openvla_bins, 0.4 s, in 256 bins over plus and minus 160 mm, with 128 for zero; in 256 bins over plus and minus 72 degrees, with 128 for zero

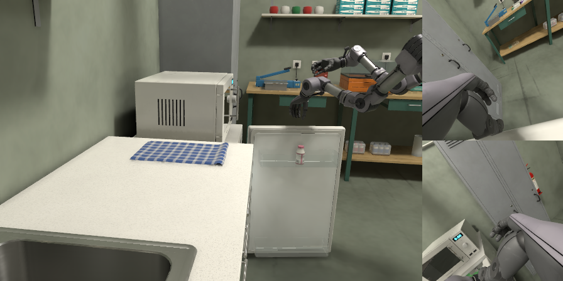R 620 -415 2103, -69 50 -52, -68 -21 70, 64, tips 15 7 124, 24 86 126, 5 86 125, -14 86 122, -36 87 109. L 515 -139 2118, -1 96 27, 30 26 -92, 38, tips 15 -20 124, 23 -73 126, 5 -74 126, -13 -74 122, -34 -74 110. Base. Camera 1333, 2 -96 -28

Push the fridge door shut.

128 128 128 128 128 128 169 128 128 128 128 128 128 128 128 128 128 128 128 128 128 128 129 161 152 128 127 128 101 128 128 128 128 128 128 128 128 128 128 128 128 128 128 128 128 128 128
